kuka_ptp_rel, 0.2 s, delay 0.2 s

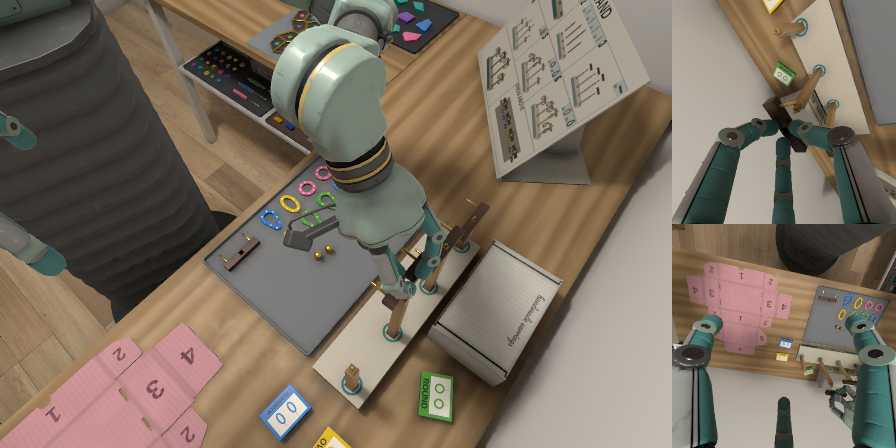R joints 106 10 -84 92 -116 122 132, 452 23 436, 0 0 -100, 0 100 0, 142, tips 0 -82 147, 71 41 147, -71 41 147. L joints 59 46 -50 97 83 -113 93, 612 346 257, 44 15 -88, -83 -30 -47, 15, tips 0 15 146, 13 -8 147, -13 -8 147. Torso joints 495. Base. Camera 742 191 690, -46 23 -86, 50 87 -3

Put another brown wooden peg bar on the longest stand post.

L: PTP_REL {A1 -0.45, A2 -0.11, A3 -0.01, A4 -0.12, A5 -0.63, A6 0.54, A7 -0.24}
L: GRIP(0.1)
